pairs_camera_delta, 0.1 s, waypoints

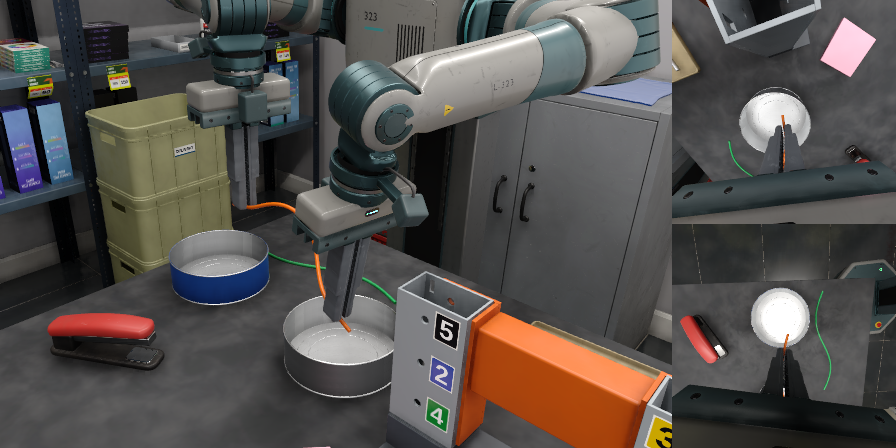R -129 -37 854, -3 89 45, 81 -25 54, 4. L 2 98 722, -13 81 57, -79 27 -55, 4. Camera 493, 1 -90 -43

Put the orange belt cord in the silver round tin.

R: position x=-7 y=+3 z=-21 rotation rx=-1.6 ry=+2.8 rz=+0.9 grip=-4 | L: position x=-12 y=+9 z=-17 rotation rx=+1.1 ry=+0.8 rz=+1.9 grip=-4
